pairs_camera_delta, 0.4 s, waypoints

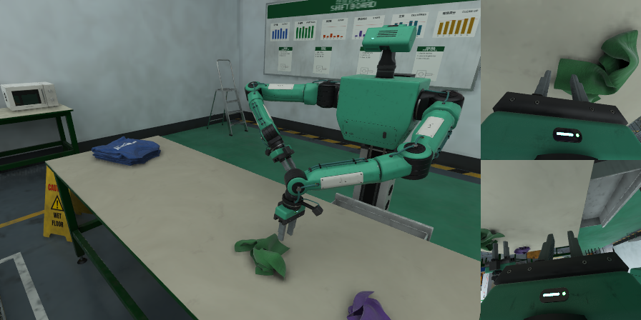R 242 53 1272, 48 86 -15, 70 -27 66, 28. L 160 261 970, -10 91 40, -74 20 -64, 40. Base. Camera 1459, 0 -93 -37

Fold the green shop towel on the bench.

R: position x=+0 y=+0 z=+0 | L: position x=+0 y=+42 z=+12 rotation rx=+0.7 ry=+2.1 rz=-1.7 | base forward=+0 left=+0 turn_left=+0.0
